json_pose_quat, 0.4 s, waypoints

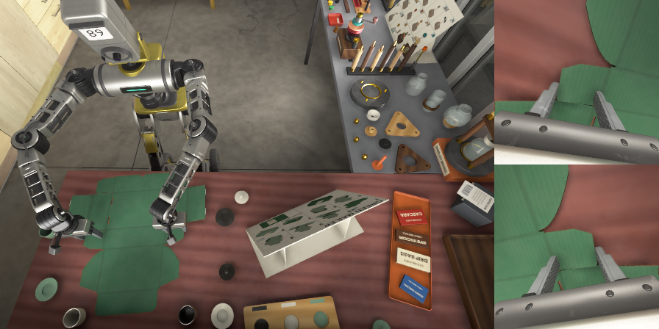R 602 -224 21, 7 6 -100, 0 -100 -6, 61. L 604 106 20, 7 -6 -100, -1 -100 6, 59. Base. Camera 865 390 1014, -46 2 -89, 8 100 -3
{"right": {"position": [0.602, -0.224, 0.021], "rotation": [0.032, -0.999, 0.003, -0.037], "gripper": 0.061}, "left": {"position": [0.604, 0.106, 0.020], "rotation": [0.030, 0.999, -0.002, 0.034], "gripper": 0.059}, "base": [0.000, 0.000, 0.000]}

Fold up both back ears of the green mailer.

{"right": {"position": [0.601, -0.207, 0.068], "rotation": [0.145, -0.989, -0.002, -0.038]}, "left": {"position": [0.602, 0.088, 0.068], "rotation": [0.145, 0.989, -0.009, 0.032]}}
